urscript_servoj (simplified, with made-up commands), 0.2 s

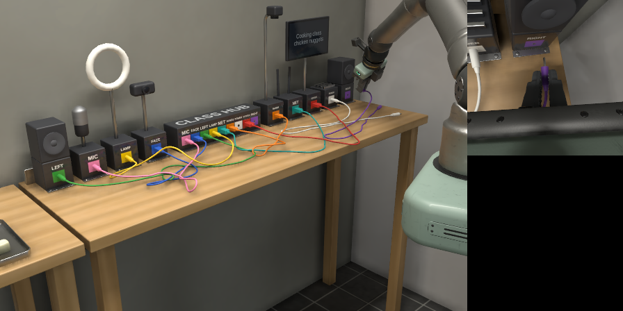R joints 63 62 15 61 -20 23 -25, 502 -661 68, 37 -46 -81, -40 -87 31, 9. Torso joints 502. Camera -73 1084 497, 50 -79 -35, -85 -53 -3
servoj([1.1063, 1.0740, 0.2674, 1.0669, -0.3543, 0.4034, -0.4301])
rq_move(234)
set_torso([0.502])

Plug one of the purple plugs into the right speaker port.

servoj([1.1376, 1.1353, 0.3441, 1.0061, -0.3791, 0.4111, -0.5616])
rq_move(255)
